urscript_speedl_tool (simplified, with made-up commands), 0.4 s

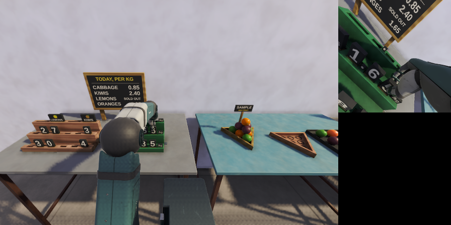R -105 497 716, 6 100 2, -3 -2 100, 8, tips 15 32 125, 24 56 125, 7 55 125. Base. Head -90 28. Camera 630, 0 47 88, 100 0 0

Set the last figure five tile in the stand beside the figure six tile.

speedl(in_tool([-0.001, 0.001, -0.023, 0.00, 0.00, 0.00]), a=5)
rq_move(166)
set_thumb([0.000, -0.030, -0.002])
set_index([0.000, 0.040, 0.000])
set_middle([0.001, 0.046, -0.002])
set_base([0.000, 0.000, 0.000])
set_head([0.00, 0.00])
